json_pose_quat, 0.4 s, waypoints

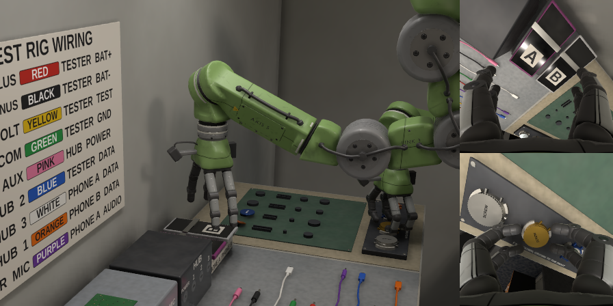R 228 -39 824, 0 0 -100, 82 -57 0, 42, tips 19 -29 131, 18 29 131, -18 29 131, -18 -29 130. L 434 357 932, 1 0 -100, 88 -48 1, 126, tips 18 74 147, 18 -74 147, -18 -74 147, -18 74 147. Base. Camera -363 1279 1412, 61 -74 -29, -77 -64 2
{"right": {"position": [0.228, -0.039, 0.824], "rotation": [0.001, 0.886, 0.463, 0.001], "gripper": 0.042, "thumb": [0.019, -0.029, 0.131], "index": [0.018, 0.029, 0.131], "middle": [-0.018, 0.029, 0.131], "ring": [-0.018, -0.029, 0.130]}, "left": {"position": [0.434, 0.357, 0.932], "rotation": [0.003, 0.860, 0.510, 0.002], "gripper": 0.126, "thumb": [0.018, 0.074, 0.147], "index": [0.018, -0.074, 0.147], "middle": [-0.018, -0.074, 0.147], "ring": [-0.018, 0.074, 0.147]}, "base": [0.000, 0.000, 0.000]}

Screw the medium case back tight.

{"right": {"position": [0.228, -0.038, 0.824], "gripper": 0.024, "thumb": [0.019, -0.017, 0.131], "index": [0.018, 0.018, 0.131], "middle": [-0.018, 0.018, 0.131], "ring": [-0.018, -0.018, 0.130]}, "left": {"rotation": [0.004, 0.860, 0.510, 0.003]}}
